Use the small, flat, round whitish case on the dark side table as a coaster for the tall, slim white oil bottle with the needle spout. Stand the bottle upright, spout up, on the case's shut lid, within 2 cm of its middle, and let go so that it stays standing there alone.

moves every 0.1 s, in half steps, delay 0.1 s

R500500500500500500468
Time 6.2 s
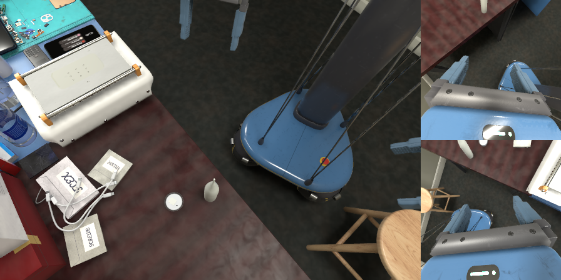C565 R505599352491589456404505529094e585564401 L590607285437577511521503598094e668565347

R502502494
R503504486
R507508472498500502500
R510514458496502502500
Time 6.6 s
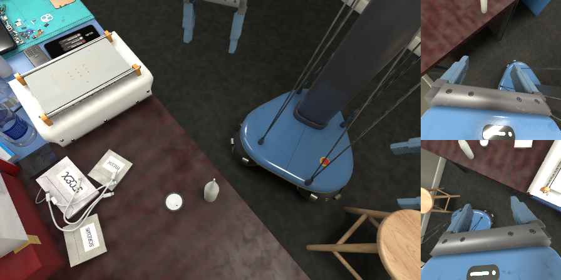C565 R506600349490589456404504529070e585564401 L590607285437577511520503598094e668565347

R514520441496502502500
R517524427496502504500
R517528419494502504500
R517532415494500504500
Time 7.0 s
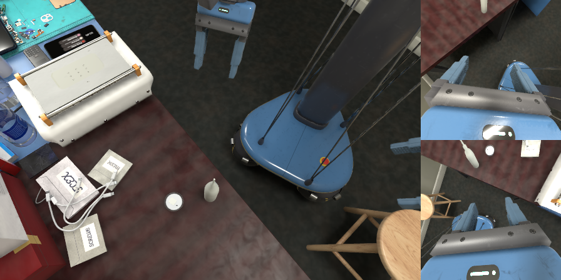C565 R509605336488588454405503530062e584564403 L590607285437577511520503598094e668565347

R515534413494500504500
R513536413492502504500
R511538418
R509538420494502502500
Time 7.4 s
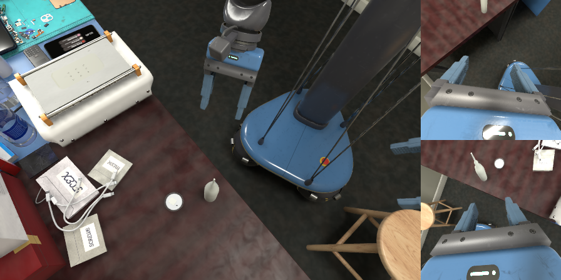C565 R512613316485585450405501531062e579565403 L590607285437577511520503598094e668565347

R503536426494502504500
R500536438494502504500
R498532452
R495526464496500502500
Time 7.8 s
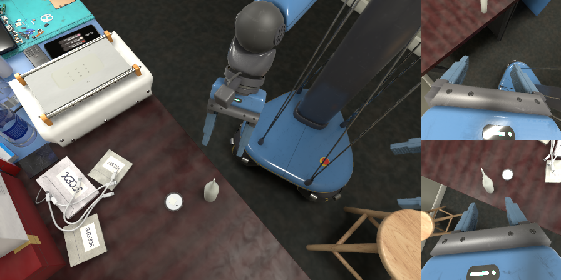C565 R513622300482583447405500533062e571565395 L590607284437577511520503598094e668565347

R495518474
R495514486
R496506492
hold
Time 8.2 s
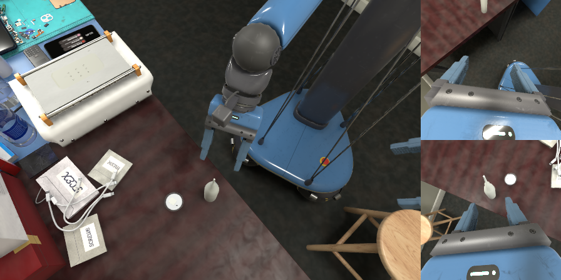C565 R512626296482582446405500532062e569565392 L590607285437577511521503598094e668565347

hold
R500502500
R500506496
R498514488
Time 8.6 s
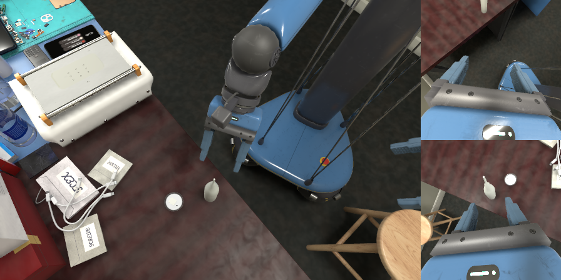C565 R512626296482582446405500532062e569565392 L590607285437577511521503598094e668565347

R491526476
R489536466
R487540462
R487540462
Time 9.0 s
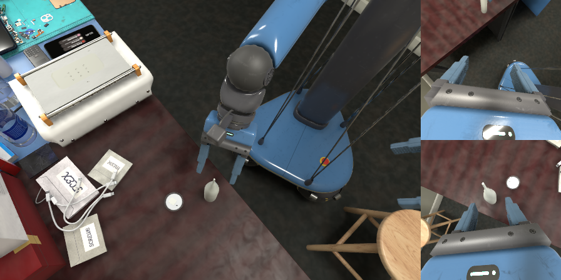C565 R510633290482582446405500532062e566564386 L590607285437577511520503598094e668565347

R489532468
R493524476
R495516484
R498510492
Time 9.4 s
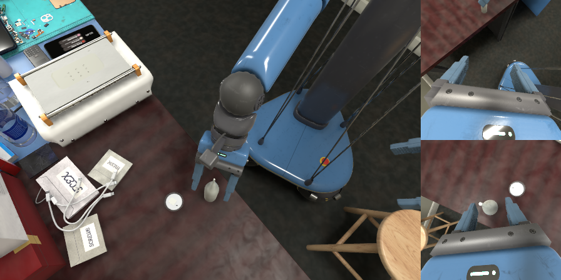C565 R508640283482582446405500532062e559562377 L590607284437577511520503598094e668565347

R500504496
hold
hold
hold
R500500502500502500466
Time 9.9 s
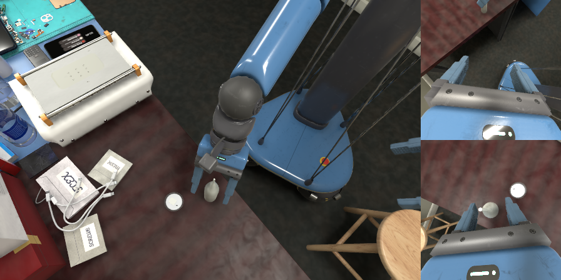C565 R508640282482582446405500532062e559562376 L590607285437577511521503598094e668565347

hold
hold
hold
hold
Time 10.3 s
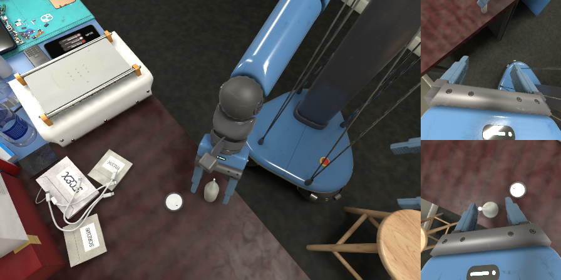C565 R508640283481582446406500533058e559562376 L590607285437577511521503598094e668565347

hold
hold
hold
R500496500
R498488500500500500496
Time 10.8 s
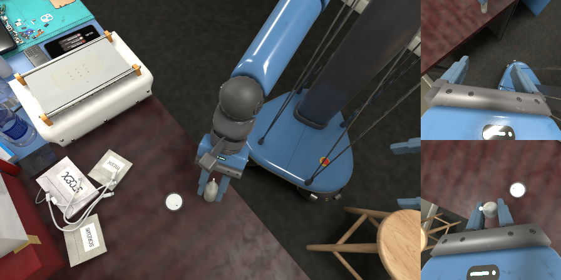C565 R507640283481582446406500533031e559562376 L590607285437577511521503598094e668565347

R494476498500502500500
R486462497498504500500
R472458495500506500500
R452458492500508500500
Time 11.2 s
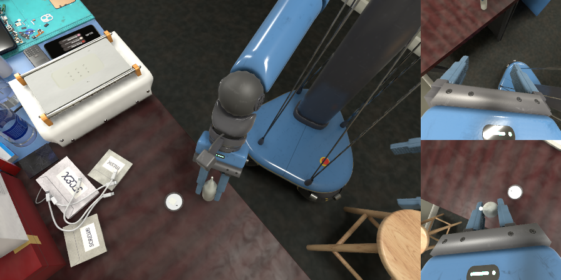C565 R506635282480582446406500535031e560562377 L590607284437577511521503598094e668565347

R438466488500508500500
R436480488500508500500
R442496490500508500500
R454506492500506500500
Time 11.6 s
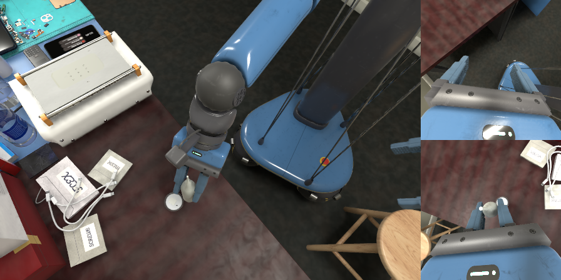C565 R492628280477582448409500541031e552559370 L590607285437577511520503598094e668565347

R470510495
R486510497500502502500
R494508500
R498502500
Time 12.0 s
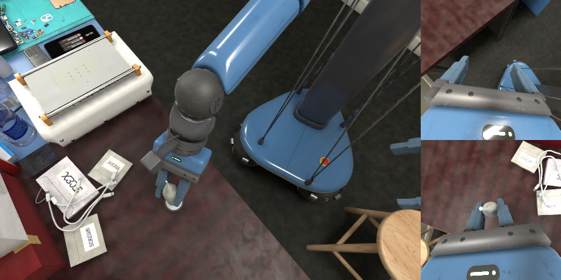C565 R486631279475582448410500543031e549557367 L590607284437577511521503598094e668565347

hold
hold
R500504500
R500512500
R500518500
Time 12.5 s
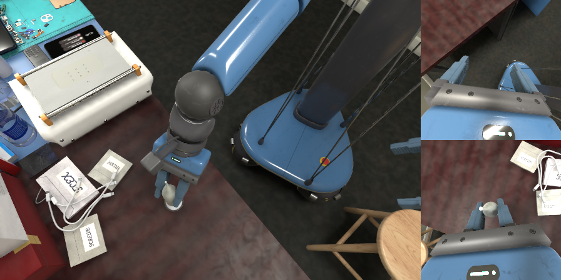C565 R486632279475582448410500543031e548557367 L590607285437577511521503598094e668565347

R502522502
R502518500
R500512500
R500508500
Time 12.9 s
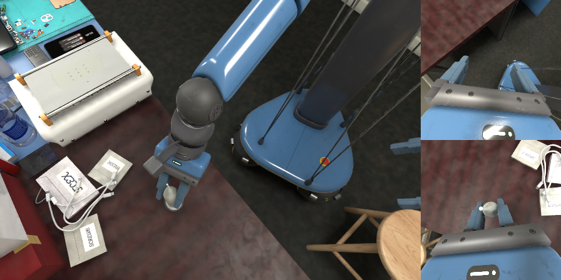C565 R486636278475582448410500543031e547556365 L590607285437577511521503598094e668565347

R500506500500500500539
R500502500
hold
hold
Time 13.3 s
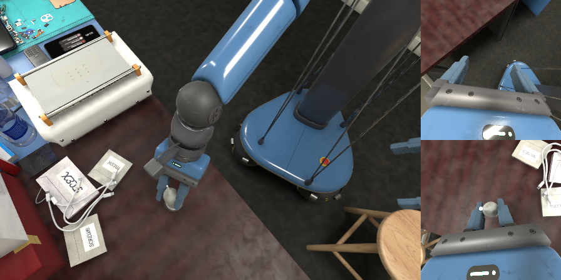C565 R486637278475582448410500543034e546555365 L590607285437577511521503598094e668565347

hold
hold
hold
hold
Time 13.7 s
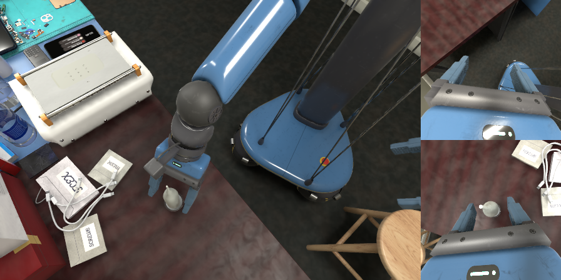C565 R486637278475582448410500543070e546555365 L590607285437577511521503598094e668565347

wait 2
R504494506
R506486512
R509476522
R513466530
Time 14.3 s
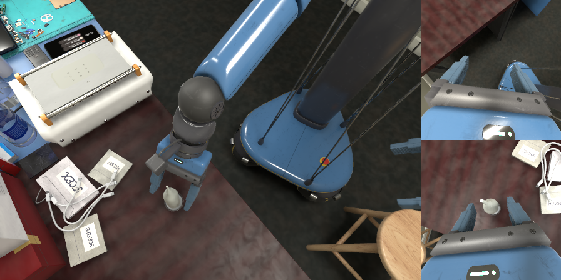C565 R487635280475582448410500543070e548556367 L590607284437577511521503598094e668565347

R519456539
R522448545
R522450545
R519458539
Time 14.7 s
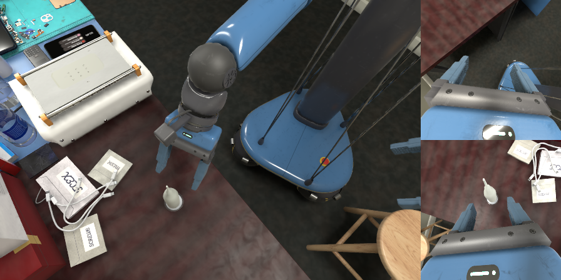C565 R492624291475582448410499543070e558562380 L590607285437577511521503598094e668565347

R515466531
R511474524
R509482516
R504488508
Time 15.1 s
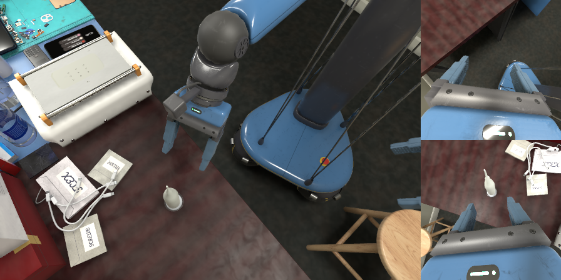C565 R494618296475582448410500543070e562564385 L590607285437577511521503598094e668565347

R502494504
hold
hold
hold
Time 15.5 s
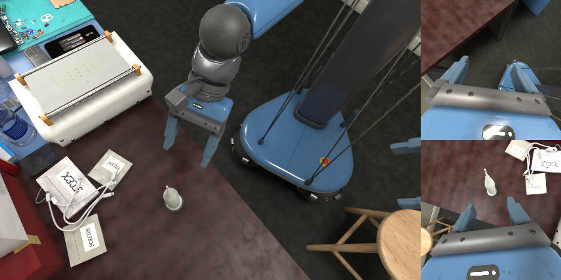C565 R495617297475582448410500543070e563564386 L590607285437577511521503598094e668565347

hold
hold
hold
hold
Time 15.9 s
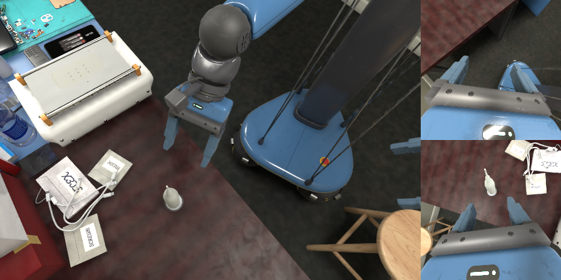C565 R495617297475582448410500543070e563564386 L590607285437577511521503598094e668565347

hold
hold
hold
hold
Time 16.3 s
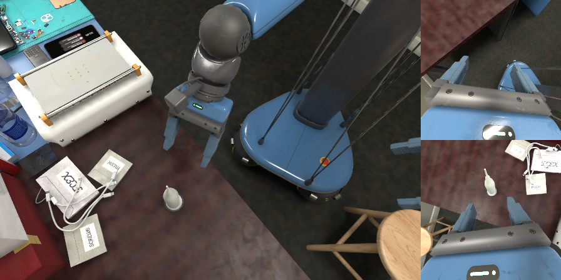C565 R495617297475582448410500543070e563564386 L590607285437577511521503598094e668565347

done
